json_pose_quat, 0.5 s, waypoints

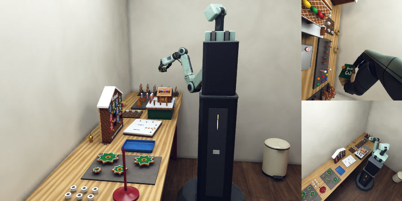R 531 464 1213, 64 42 -64, -55 84 0, 34, tips 19 20 149, 19 91 150, 8 55 75, -14 51 67. Base. Camera -1950 172 1611, 95 16 -28, 16 -99 -2
{"arm": {"position": [0.531, 0.464, 1.213], "rotation": [0.404, -0.258, 0.869, 0.122], "gripper": 0.034, "thumb": [0.019, 0.020, 0.149], "index": [0.019, 0.091, 0.150], "middle": [0.008, 0.055, 0.075], "ring": [-0.014, 0.051, 0.067]}, "base": [0.000, 0.000, 0.000]}

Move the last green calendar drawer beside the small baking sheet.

{"arm": {"position": [0.530, 0.464, 1.213], "rotation": [0.405, -0.258, 0.869, 0.122], "gripper": 0.019, "thumb": [0.021, 0.036, 0.147], "index": [0.021, 0.077, 0.147]}, "base": [0.015, 0.000, 0.000]}
